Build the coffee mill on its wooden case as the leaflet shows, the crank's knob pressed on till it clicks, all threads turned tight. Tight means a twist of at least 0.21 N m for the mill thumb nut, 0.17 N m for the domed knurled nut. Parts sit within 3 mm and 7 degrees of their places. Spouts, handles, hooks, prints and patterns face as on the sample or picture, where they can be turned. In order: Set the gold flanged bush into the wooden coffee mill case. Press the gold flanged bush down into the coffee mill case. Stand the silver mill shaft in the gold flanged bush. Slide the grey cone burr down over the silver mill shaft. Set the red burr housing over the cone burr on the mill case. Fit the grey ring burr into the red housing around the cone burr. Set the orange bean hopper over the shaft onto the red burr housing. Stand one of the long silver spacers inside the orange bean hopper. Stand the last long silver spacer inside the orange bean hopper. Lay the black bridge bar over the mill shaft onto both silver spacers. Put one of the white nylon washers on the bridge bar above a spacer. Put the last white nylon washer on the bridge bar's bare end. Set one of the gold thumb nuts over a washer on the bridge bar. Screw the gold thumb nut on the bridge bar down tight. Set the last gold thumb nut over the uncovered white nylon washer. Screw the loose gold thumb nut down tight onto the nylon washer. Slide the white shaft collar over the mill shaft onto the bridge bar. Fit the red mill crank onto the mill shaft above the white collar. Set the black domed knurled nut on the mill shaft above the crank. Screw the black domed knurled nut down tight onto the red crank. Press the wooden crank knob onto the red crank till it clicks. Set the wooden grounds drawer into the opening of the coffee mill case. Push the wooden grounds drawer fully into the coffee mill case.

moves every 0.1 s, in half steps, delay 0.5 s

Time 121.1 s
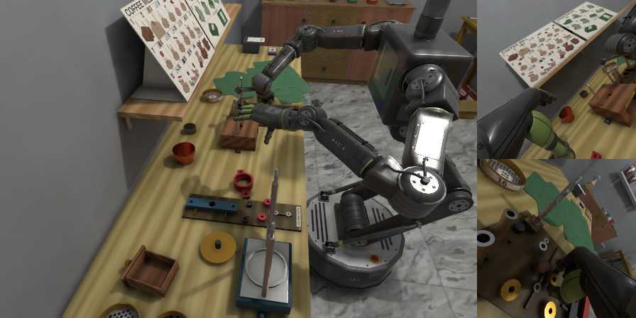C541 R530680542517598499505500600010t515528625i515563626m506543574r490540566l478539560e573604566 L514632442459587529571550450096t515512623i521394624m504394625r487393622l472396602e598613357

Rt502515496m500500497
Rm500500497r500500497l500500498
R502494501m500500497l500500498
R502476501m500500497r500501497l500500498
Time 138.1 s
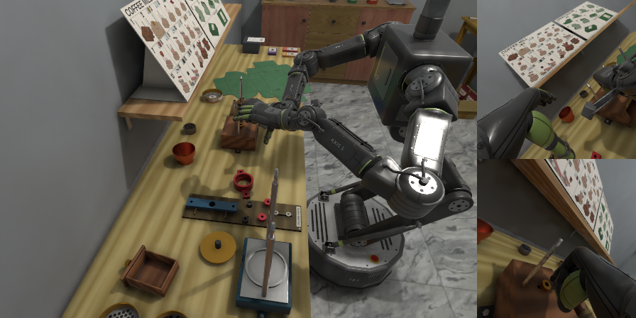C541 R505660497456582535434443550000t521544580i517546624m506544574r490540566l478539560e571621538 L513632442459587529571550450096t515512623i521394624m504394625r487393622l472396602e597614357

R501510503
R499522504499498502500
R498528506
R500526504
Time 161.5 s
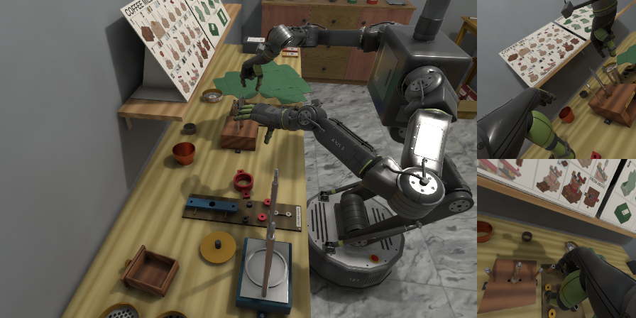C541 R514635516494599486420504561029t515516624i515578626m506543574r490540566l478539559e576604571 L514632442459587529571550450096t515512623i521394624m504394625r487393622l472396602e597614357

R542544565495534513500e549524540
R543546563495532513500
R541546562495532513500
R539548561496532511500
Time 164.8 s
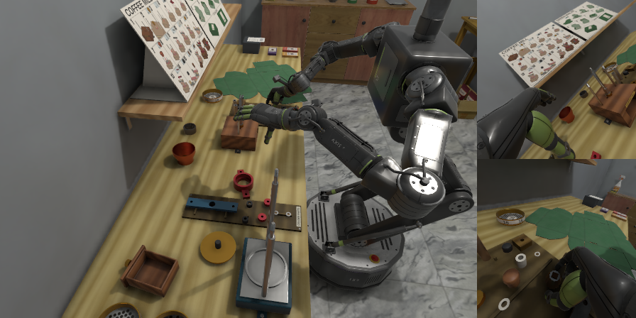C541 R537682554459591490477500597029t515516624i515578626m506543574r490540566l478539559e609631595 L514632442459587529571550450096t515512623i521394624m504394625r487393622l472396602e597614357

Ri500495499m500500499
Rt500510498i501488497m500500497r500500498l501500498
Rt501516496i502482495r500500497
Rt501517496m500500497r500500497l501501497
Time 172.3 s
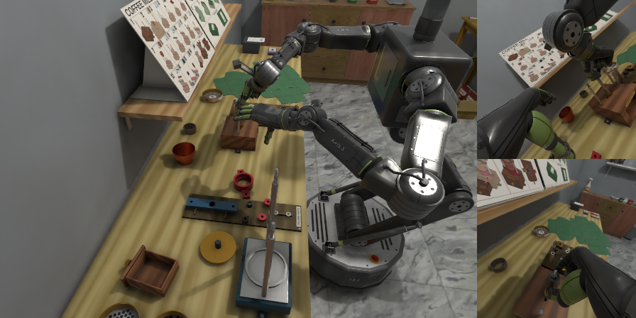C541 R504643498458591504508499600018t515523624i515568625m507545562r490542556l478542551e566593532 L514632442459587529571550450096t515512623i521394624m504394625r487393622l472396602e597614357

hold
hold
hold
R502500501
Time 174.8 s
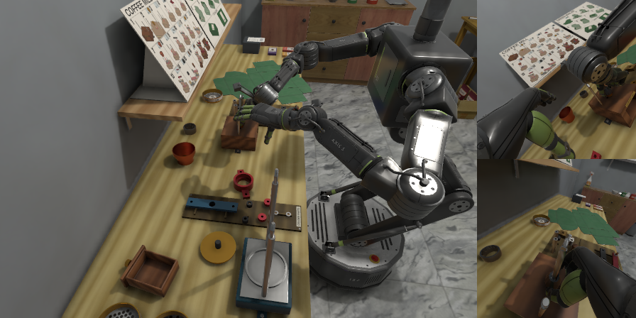C541 R504662498458591503509501600021t516521625i515570625m507545562r490542556l478542551e567609531 L514632442459587529571550450096t515512623i521394624m504394625r487393622l472396602e597614357

Rm500500505r500500503
R501498503l501500502
Rr500500502
Rr500500502l501500502
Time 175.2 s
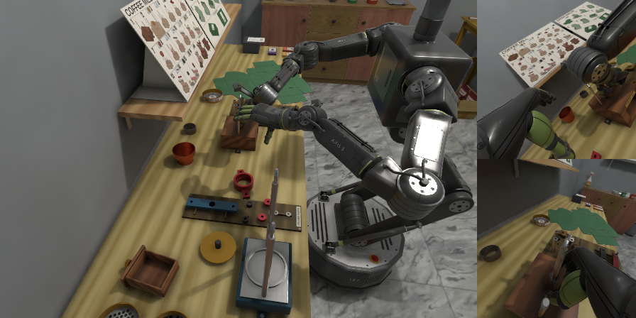C541 R504662498458591503509501600027t515517625i515576625m507543568r490542559l478540554e567609531 L514632442459587529571550450096t515512623i521394624m504394625r487393622l472396602e597614357

hold
Rr500499501l500500502 Li499500500m500507500r500502500
Li497500500m500533494r500520501l501508504
Rr500499501 Li495500500m501555473r501551487l503537506
Lm502549457r502561457l507561486
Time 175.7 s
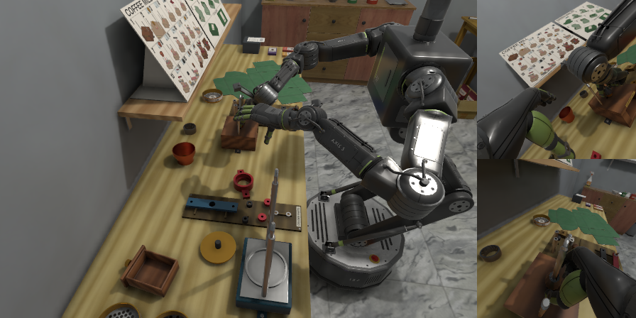C541 R504662498458591503508501600026t515518625i515575625m507543574r490542564l478540557e567609531 L514632442459587529571550450096t515512623i521394624m504394625r487393622l472396602e597614357

Li497500500m502526462r502540448l506552460
Lr502513464l504524456
Lm500502493r501501488l500503475
Lm500500495r500500498l500500492
R504494501 L502498501500498500500t500495501i500509501m500500496r500500496l500500495
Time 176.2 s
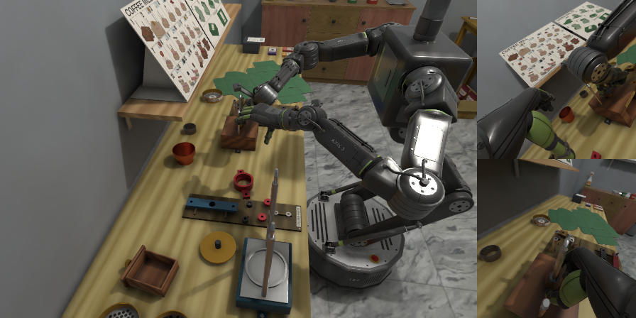C541 R504662498458591503508501600026t515518625i515575625m507543574r490541565l478539560e567609531 L514632442459587529571550450085t515512623i518395624m504431616r488420621l473410608e597614357

R502472501 L502502501503492499500t500489501
R502446501 L500508500503484497500t500495501i500504501
R501420503 L499516497507476494500t500486502i500512502m500500498r500499498l501499498
R501400503 L498520495509470493500t500498500i500502500m500500499r500499500l501500500
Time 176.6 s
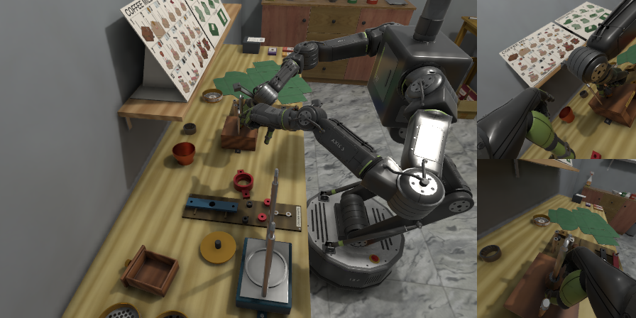C541 R504662498458591503508501600026t515518625i515575625m507543574r490540566l478539560e567609531 L514632442459587529571550450072t515512623i515395624m506457579r490460570l479461564e597614357

R502390501 L498520495509466493500
R503392503500498500500e497436501 L498520495509466493500m500500501r500500501l500500501
R505406508504490501500e500432513 L498522495509466493500
R509422516508484503500e505434527 L497522497509464493500
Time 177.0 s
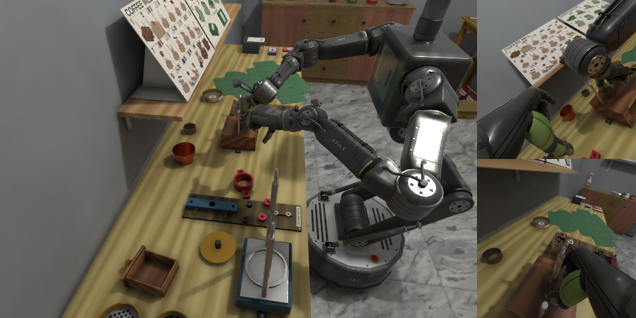C541 R504657498458591503508501600026t515518625i515575625m507543574r490540566l478539560e567606532 L513633441458587528574550456059t515504624i515403625m506457575r490460566l478461560e597616357

R514456526510476502500e509444546 L497522497509464493500
R518484532512468502500e509466561 L495520496509466493500
R519498535513466505500e511480564 L495520496509466493500
R518502537515466506500 L496524494507466492500
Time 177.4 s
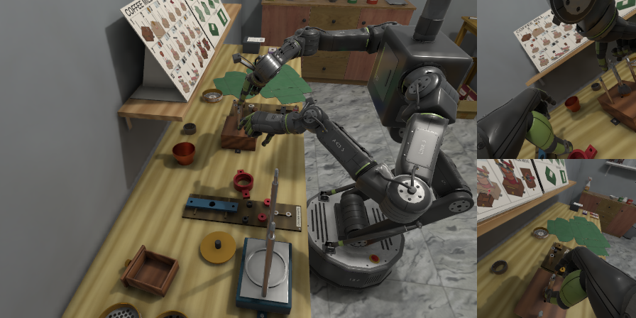C541 R504634498458591503508500600026t515518625i515575625m507543574r490540566l478539560e566594533 L512638439457587524585548479056t515501624i515405625m506457574r490460566l479461560e596623361

R519500535516466504500 L496522494507466492500
R518498532514466503500 L498520495509466493500
R517500534514464503500 L498522495509464493500
R518500537514466503500 L496522494509464493500
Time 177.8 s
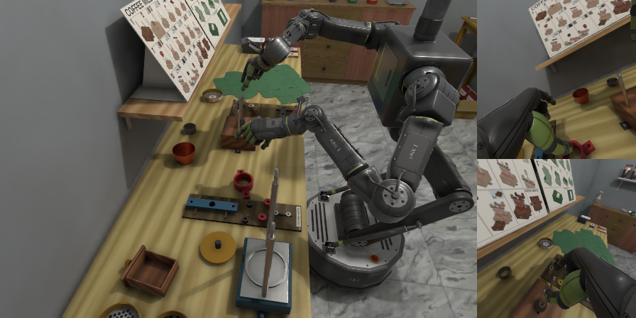C541 R506624503456590502490493599026t515518625i515575625m507543574r490540566l478539560e567582543 L511643438456588520590543506056t515502624i515405625m506457574r490460566l479461560e594632367

R518498537513466505500e529484560 L495522496509466493500
R517498534513466505500 L496520494509466493500
R519500535516466504500 L496520494509466493500
R519500535516466504500 L496522494509466493500
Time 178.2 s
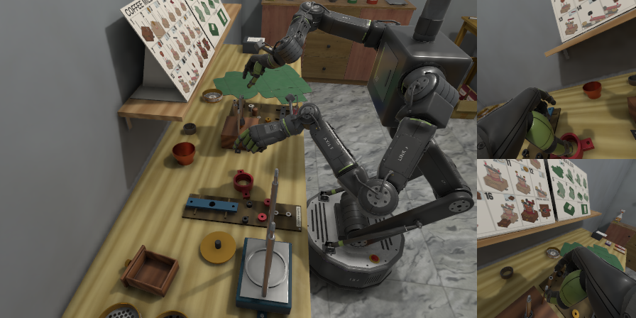C541 R510625510453588500465481592026t515518625i515575625m507543574r490540566l478539560e571580557 L510649436457589515587536533056t515502624i515405625m506457574r490460566l479461560e591640375

R519500535513466505500e543510567 L496522494509464493500e482512538
R517498536513466505500e550508567 L494520493509464493500
R517500536514466503500 L494520493510466491500
R517498534516466504500 L496522494510466491500
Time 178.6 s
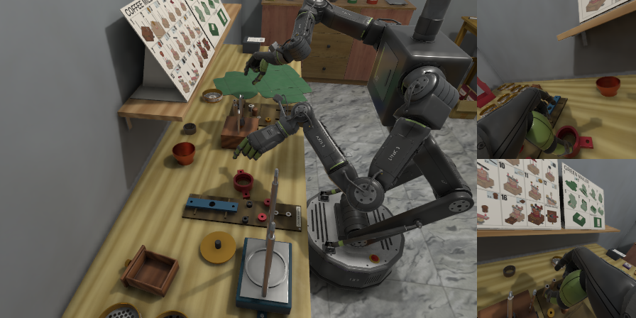C541 R513625518451587497443471577026t515518625i515575625m507543574r490540566l478539560e577577571 L509654434459591511577528558056t515502624i515405625m506457574r490460566l479461560e588646384

R519500535515466506500 L496524492509468493500
R517500534513466505500 L496526492507470494500
R517498534514466503500 L498532495504480495500
R517498534514466503500e569504543 L499534497503490499500
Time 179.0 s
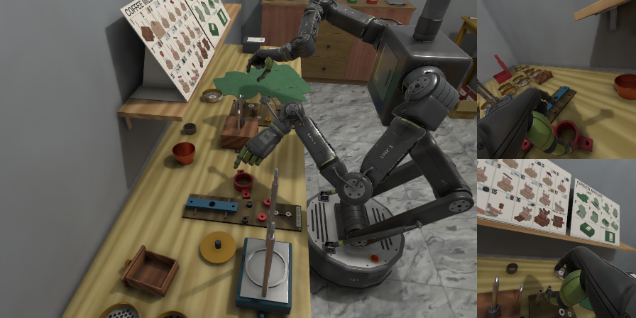C541 R517626525450586493426462555026t515518625i515575625m507543574r490540566l478539560e587578585 L507660433462592507560519578056t515502624i515405625m506457574r490460566l479461560e584649392

R517498534516464504500e571504539 L501522498
R518500532516466504500e567510533
R518500532513466505500e566510529
R516502532514466503500
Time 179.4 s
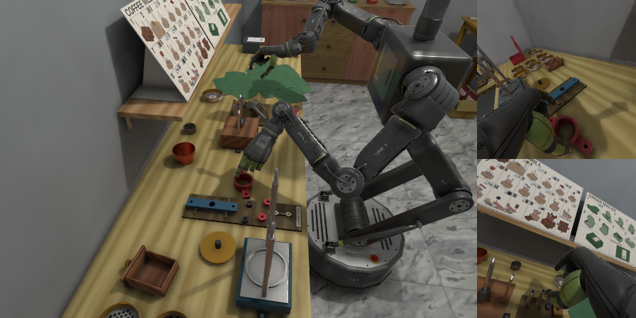C541 R520626533450586490416454529026t515518625i515575625m507543574r490540566l478539560e600580598 L506666431466594504539510591056t515502624i515405625m506457574r490460566l479461560e582651401

R516502532514466503500
R516506527512468502500
R510518519510478502500
R505528508506490502500
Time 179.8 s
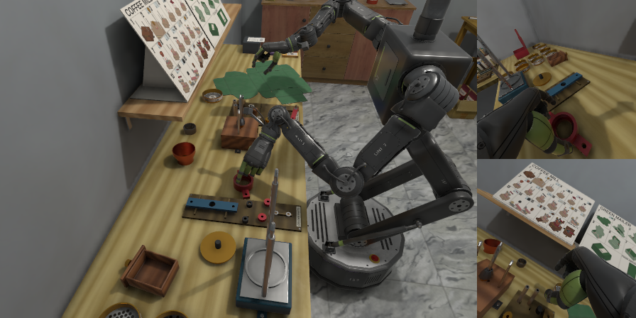C541 R524627541451586487413451501026t515518625i515575625m507543574r490540566l478539560e615581607 L506671431467594504535508593056t515502624i515405625m506457574r490460566l479461560e583653402

R504522501502496501500
hold
hold
hold
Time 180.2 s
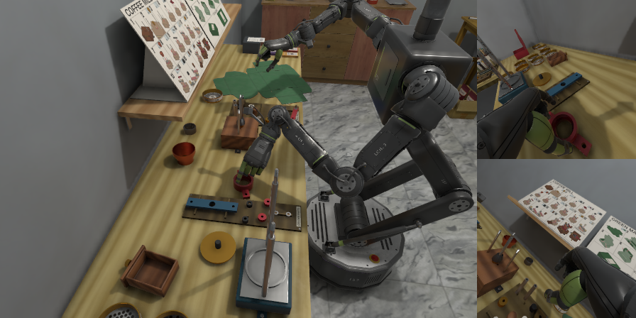C541 R527628548453587483417450475026t515518625i515575625m507543574r490540566l478539560e627582611 L506671431467594504535509593056t515502624i515405625m506457574r490460566l479461560e583653402

hold
R500498496 L501500496
R500498494
L501498496
hold
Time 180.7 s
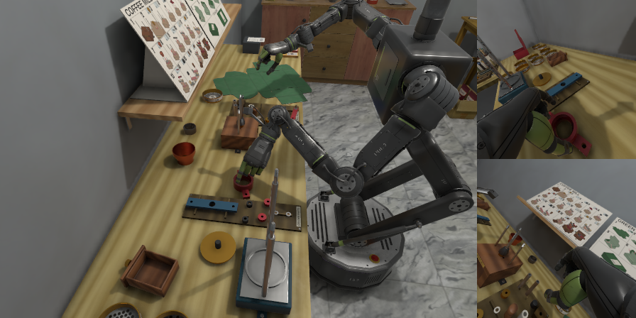C541 R528632549453587482419450469026t515518625i515575625m507543574r490540566l478539560e628584611 L506671431467594504535509593056t515502624i515405625m506457574r490460566l479461560e583653402

hold
L503512499
L504526500
L504532500
L503534499
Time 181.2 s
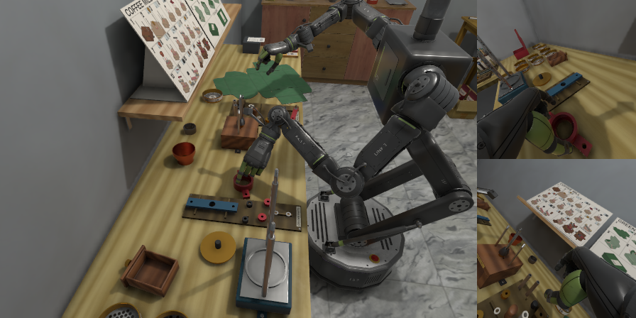C541 R528632549453587482419450469026t515518625i515575625m507543574r490540566l478539560e628584611 L506671431467594504535509593056t515502624i515405625m506457574r490460566l479461560e583653402

L503530499
L503524499
L503512499
hold
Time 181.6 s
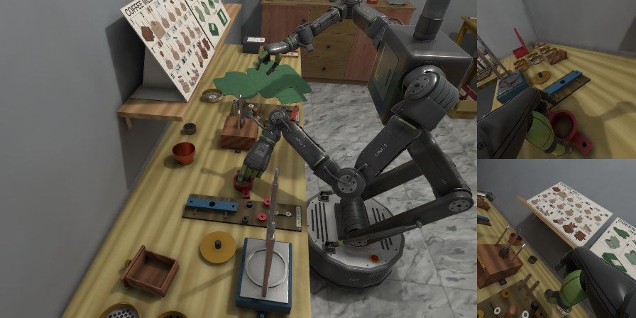C541 R528632549453587482419450469026t515518625i515575625m507543574r490540566l478539560e628584611 L506675431467594504535509593056t515502624i515405625m506457574r490460566l479461560e585654402

hold
Lt500495500i500506500
hold
Lt500495500i500506500
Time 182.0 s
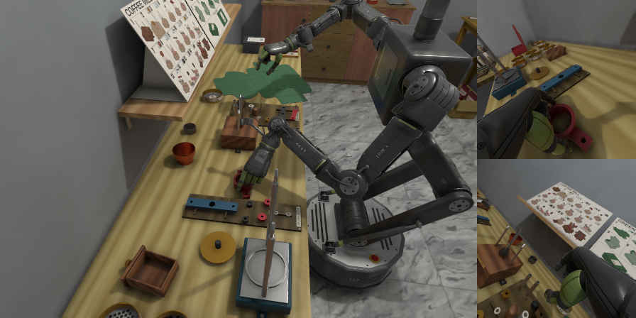C541 R528632549453587482419450469026t515518625i515575625m507543574r490540566l478539560e628584611 L506681431467594504536509593056t515502624i515405625m506457574r490460566l479461560e587656402

Lt500495500i500506500
Lt500495500i500501500
Lt500499500i500502500
Lt500492500i501509500m500500499r500500499l500500499
Lt500484500i501518500m500500497r500500497l500500497
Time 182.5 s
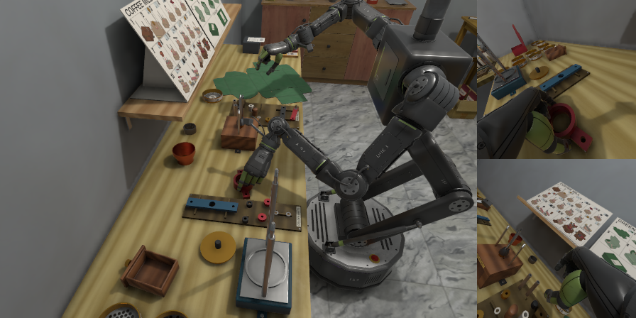C541 R528632549453587482419450469026t515518625i515575625m507543574r490540566l478539560e628584611 L506681431467594504535509593049t516497624i515410625m506457574r490460566l479461560e587656402

Lt501479499i502522499
Lt501479499m500500497r500500497l501500497
Lt501478499i501521498m500500497r500500497
Lm500500497r500500497l501499498
Lm500500497r500500497l500499498
Le494494493
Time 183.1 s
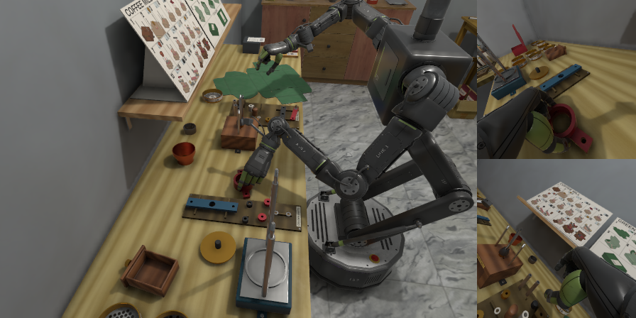C541 R528632549453587482419450469026t515518625i515575625m507543574r490540566l478539560e628584611 L506681431467594504535509593045t515495624i515414625m506456573r490460565l479461559e587656402

L500498500t501478498m500500497r500499497l500500498e482480479
Le472464466
Lm500500497l500499498e469456463
L503498497501500498500r499499498e468452465
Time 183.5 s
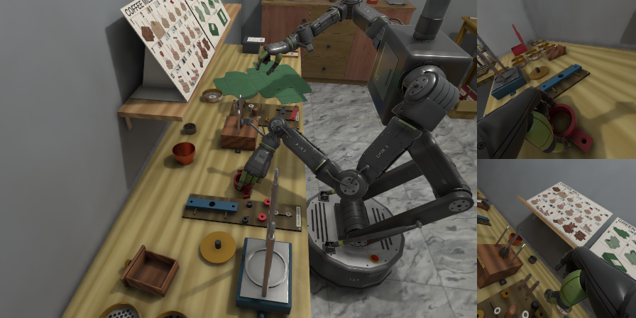C541 R528632549453587482419450469026t515518625i515575625m507543574r490540566l478539560e628584611 L506681431467594504536509593044t516494625i515414626m506456569r490460561l479461555e587656402

Le469450469
Lt500478498m500499499r499499499l500499499e469450474
Le470450478
Le470448483
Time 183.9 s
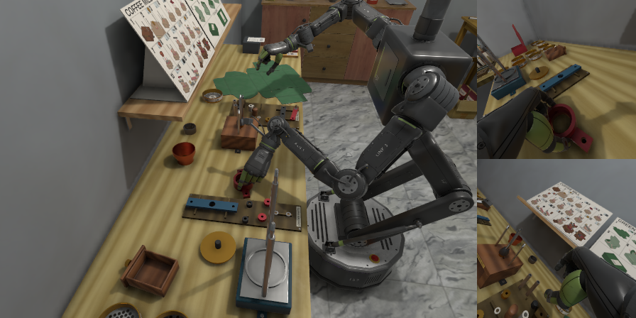C541 R528632549453587482419450469026t515518625i515575625m507543574r490540566l478539560e628584611 L506681431466594504536509593044t516494625i515414625m506456566r491459558l479460553e584652398

L503500499e473448486
Le474448490
Le474450495
Le475450497
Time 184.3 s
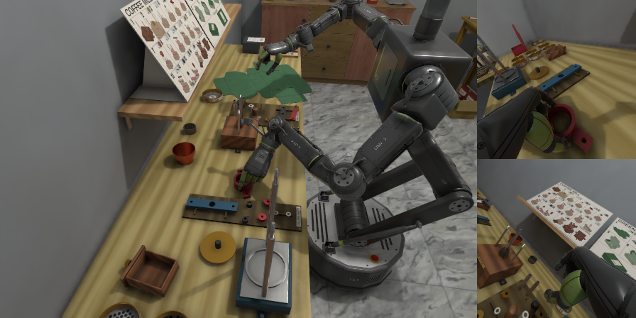C541 R528632548453587482419450469026t515518625i515575625m507543574r490540566l478539560e628584611 L506681431467594504535509593044t516494624i515414625m506456564r490458556l478459551e577641391

L501500498e474446501
Le475444506
Le475444510
Le475444514
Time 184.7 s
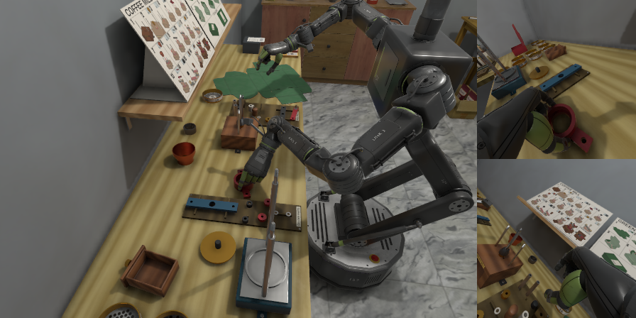C541 R528632548453587482419450469026t515518625i515575625m507543574r490540566l478539560e628584611 L506681431467594504535508593045t515494624i515414625m506455563r490458556l478458551e571629388

Le480448514
L503500499e480446520
L503488497e486452514
L501468496e496464500
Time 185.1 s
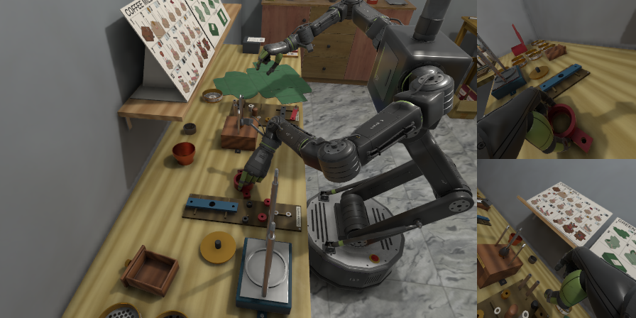C541 R528632549453587482419450469026t515518625i515575625m507543574r490540566l478539560e628584611 L506681431466594504535508593045t515494624i515414625m506455563r490458556l478458551e565617388

L501442509500502500500e496464500
L506422530500504500500
L512412549500508500500
L512412560500508500500
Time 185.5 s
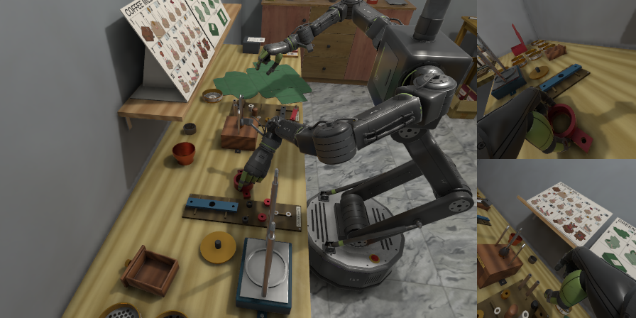C541 R528632548453587482419450469026t515518625i515575625m507543574r490540566l478539560e628584611 L506681431466594505536508593045t515494624i515414625m506455563r490458556l478458551e561605391

L512416564500510500500e486454538
R501498498 L512414566500510500500e487446540
L514416565500510500500e490452539
L514416565500510500500e492454544
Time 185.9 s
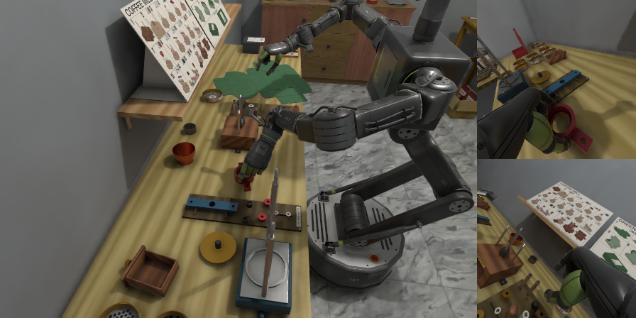C541 R528632548453587482419450469026t515518625i515575625m507543574r490540566l478539560e628585611 L507670434467594505537508593045t515494624i515414625m506455563r490458556l478458551e559597392

L514414565500510500500
L512416564500510500500
L509420569500510500500
L499430577500510500500
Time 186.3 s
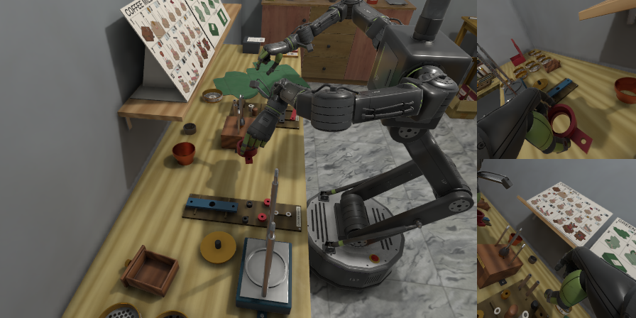C541 R528632548453587482419450469026t515518625i515575625m507543574r490540566l478539560e628584611 L509651448467594507544508590045t515494624i515414625m506455563r490458556l478458551e557587398

L488446585502510501500e496476573
L475468591502510501500e497486582
L466484592500512500500e500496587
L462496591500510500500
